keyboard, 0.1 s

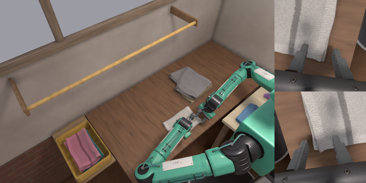R 393 1201 758, -26 97 2, -58 -17 79, 45. L 244 1201 642, 6 97 25, 59 17 -79, 45. Base. Camera 1258, -3 76 65, 100 4 0

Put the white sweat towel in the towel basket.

R> a1 r6 w1 e1 l1 L> r6 w2 k1
